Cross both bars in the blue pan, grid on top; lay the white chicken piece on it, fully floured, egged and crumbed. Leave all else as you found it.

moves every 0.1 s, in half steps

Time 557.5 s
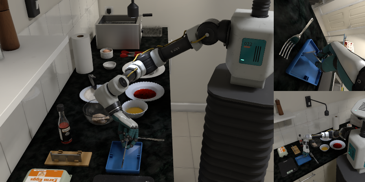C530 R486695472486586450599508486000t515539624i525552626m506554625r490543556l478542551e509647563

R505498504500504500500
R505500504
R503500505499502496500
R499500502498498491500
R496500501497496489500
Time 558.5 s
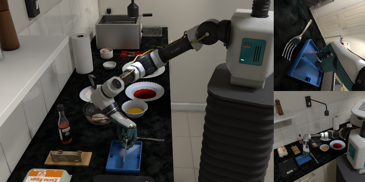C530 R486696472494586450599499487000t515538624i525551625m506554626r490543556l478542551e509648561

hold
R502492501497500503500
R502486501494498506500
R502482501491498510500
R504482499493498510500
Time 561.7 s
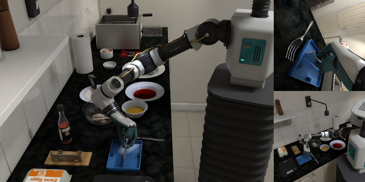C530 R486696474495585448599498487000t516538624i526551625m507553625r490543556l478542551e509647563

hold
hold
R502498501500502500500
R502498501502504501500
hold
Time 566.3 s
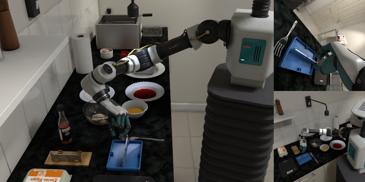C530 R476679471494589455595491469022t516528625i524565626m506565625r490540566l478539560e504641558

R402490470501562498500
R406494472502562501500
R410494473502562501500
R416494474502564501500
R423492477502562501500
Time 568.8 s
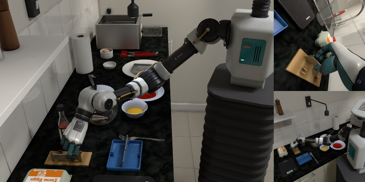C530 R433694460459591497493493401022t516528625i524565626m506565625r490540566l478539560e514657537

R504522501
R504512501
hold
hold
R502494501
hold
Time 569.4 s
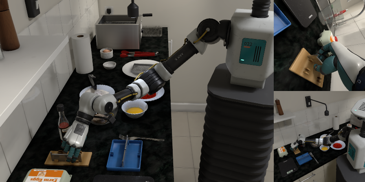C530 R434697460459591497493493401022t516528625i524565626m506565625r490540566l478539560e515657536

hold
R504496501
Rt499506500i500494500m500495500
hold
Rt500506500i500494500m500495500
Rt500505500i500494500m500495500
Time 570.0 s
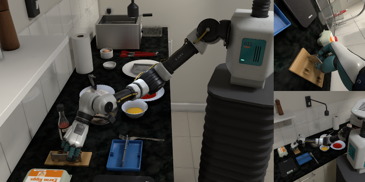C530 R433697460459591497493493401010t515535625i524559626m506560625r490540566l478539560e515657536

Rt500505500i500494500m500495500
Rt500505500i500493500m500495500
Rt500506499m500495500
Rt500501499i499498499m500497500
Rt501512496i498492497m499496498r500500499l500500499
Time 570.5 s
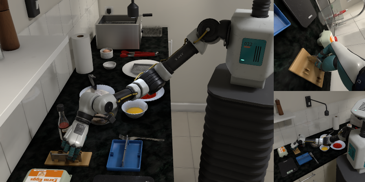C530 R434697460459591497493493401002t515537625i524553626m507554626r490540566l478539560e515657536

Rt502522491i497489495m499492495r500500497l501500497
Rt504530487i497488495m499490494
Rt504530487i497489495r500500497l501501497
Rr500500497
Rt504529488r500500497l500500498
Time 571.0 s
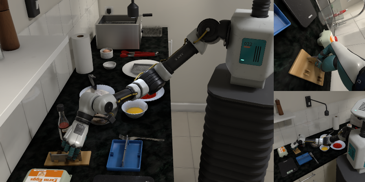C530 R433697460459591497492493401000t514537625i525550626m506553625r490540561l479540555e515657536

Ri496490495r500500497l500500498
hold
R504490501t505529487i497490495r500501497l500501498
R504480501
R502470499
R502462499i497490495r499501499l500501498
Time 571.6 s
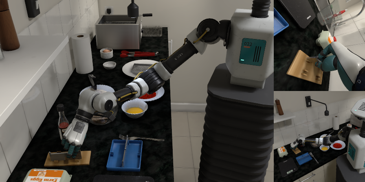C530 R433694460459591497492493401000t514538625i524550626m506554625r490541557l479541552e515657537

R504448499
R508428502
R522422504r500502499
R548438508502500501500
R574464510
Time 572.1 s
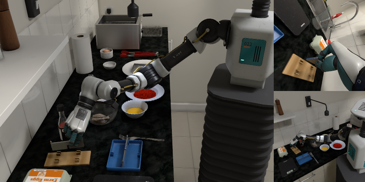C530 R439680461458591498493494400000t513538625i525549625m506554625r490543556l478542551e512654542

R595480512502500499500
R607490512504500499500
R620498511504500499500
R624502511504500499500
R626506511505502497500
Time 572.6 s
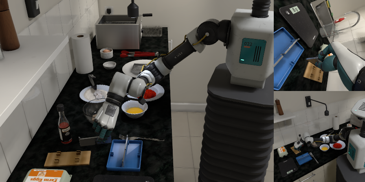C530 R467679464458591500492497400000t513538625i525549625m506554625r490543556l478542551e516659556

R622508512505502497500t507529487m499489494
R615510514505502497500
R598510515
R569508513
R541504510502500499500
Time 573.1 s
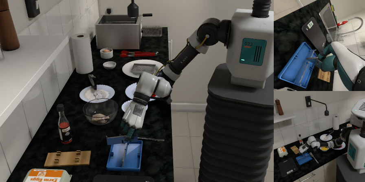C530 R490681468459591503491499400000t514538625i525550625m506554625r490543556l478542551e529670559

hold
hold
hold
R503498497
hold
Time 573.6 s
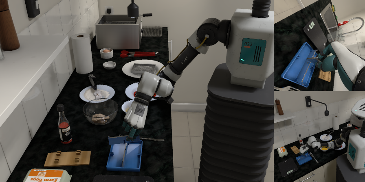C530 R491681468460592504491500400000t514538625i525550625m506554625r490543556l478542551e531671558

hold
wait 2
R501498498
R501498496
hold
hold
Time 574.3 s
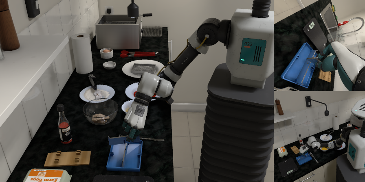C530 R491682468460592504491500400000t514538625i525550625m506554625r490543556l478542551e531671558

Rt508530487
hold
R502498499499502502500
R503508497499512502500
R504518495501522504500
R507528492503526505500
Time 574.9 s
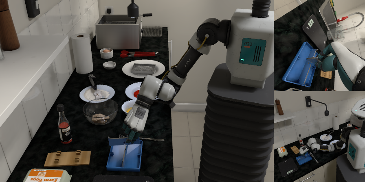C530 R491684467459591508482500402000t514538625i525550625m506554625r490543556l478542551e537676553

R507530492503526505500
R506532494506520506500
R503528497508510509500
R504526499510504507500
R504520499508502507500
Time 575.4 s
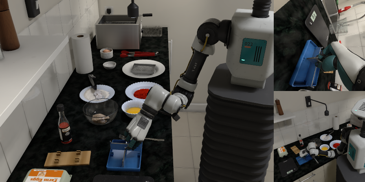C530 R491692467456588518470504405000t514538625i525550625m506554625r490543556l478542551e551683543

hold
R502500499
hold
hold
hold
hold
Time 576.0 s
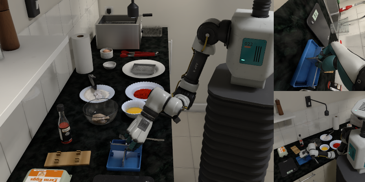C530 R491693467455587519470505405000t514538625i525550625m506554625r490543556l478542551e554683542

R502500499502500501500
R504504499501500502500
R504506499501502502500
R504506499501502502500
R503504497501504502500t509530486i496490495
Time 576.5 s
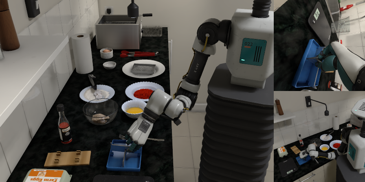C530 R492695467454586521469506405000t514538625i525550625m506554625r490543556l478542551e556684541

R503502497
R504502495500504500500
hold
R503500497500498500500
R502500499499494502500
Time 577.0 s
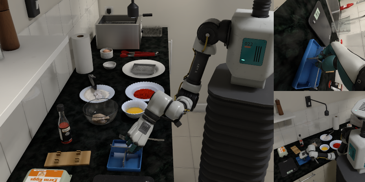C530 R492695466454586521468506405000t514538625i524550625m506554625r490543556l478542551e557684540

R502502499499492502500
R502500501498492501500
R501498502493494502500
R503498505489498503500
R503498505489500503500
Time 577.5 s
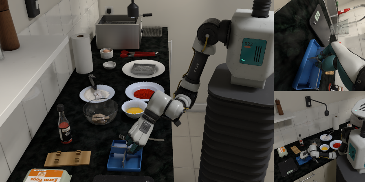C530 R492696466452586514472500404000t514538625i524550625m506554625r490543556l478542551e556684545

R505498506489498503500
R503498503489498501500
R503498503491500502500
R502498501496500501500
Rt509531486i497491496
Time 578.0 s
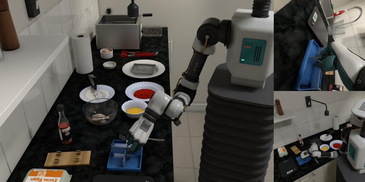C530 R492697467451587508473494404000t514538625i524550625m506554625r490543556l478542551e556684550

hold
hold
R504496501498500499500
R506496502497498497500
R504498499497498497500
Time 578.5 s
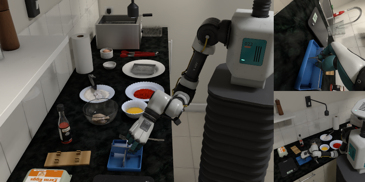C530 R492697467452587507473493404000t514538625i524550626m506554625r490543556l478542551e555684552

R502498499499496498500
hold
R502498499499496498500
R502498499499500498500
hold
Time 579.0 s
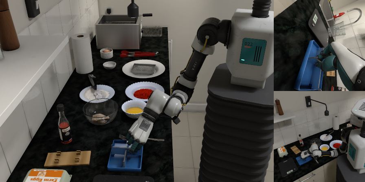C530 R492697467453588505475492404000t514538625i524550626m506554625r490543556l478542551e553683553

R502498501500504500500
R502498501500504500500
hold
R501498498500498500500
R501498498501496498500
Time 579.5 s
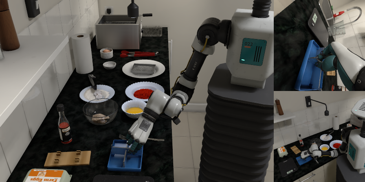C530 R492697467454588505474492404000t514538625i524550626m506554625r490543556l478542551e554683553

R501498498501496498500
hold
R502498499500502500500
R502498501500504500500
R502498501500504500500
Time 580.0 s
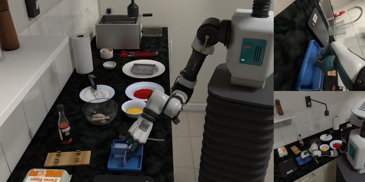C530 R492697467455589506474493404000t514538625i524550626m506554625r490543556l478542551e553683553

R502498501
R501500498501498498500
R501502498500498494500
R498502499500498494500
R500502500498500491500
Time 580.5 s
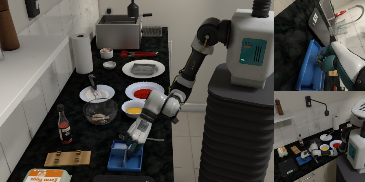C530 R492698467458591505474493404000t514538625i524550626m506554625r490543556l478542551e551682554

R500502500
R500500500499500496500
hold
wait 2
Rt504516494i499496498m500495497
Rt501500500i500501500m500499500
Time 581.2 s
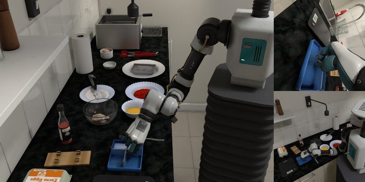C530 R492699467461592505474494404000t514537625i524550626m506554625r490543556l478542551e548681555

Rt500498500i500503501m500502500
Rt500497500i501508502m500504500
Rt501492499i501514500m500511500r500499502l500499501
Rt501490499i500515499m500512500r500500504l501498505
Rt501495499i500511499m500506500r500499505l500499504
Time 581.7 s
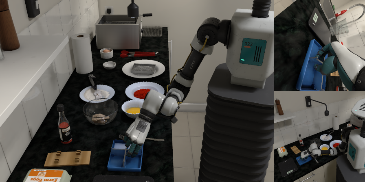C530 R492699467461592505474494404023t514527624i524564626m506566625r490543559l479540554e549681555

Rt501499500i500504499r500499503l500499503
Rm500499501r500497504l500499504
Rl501499504
Rr500499503
Rr500500502
Rl500500501
Rr500500501
hold
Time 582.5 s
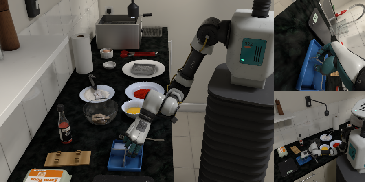C530 R492699467461592505474494404023t515528624i524566625m506565626r490540565l478539559e549681555

R502494499
R502480499
R502460499
R501432498
R499412498501498498500
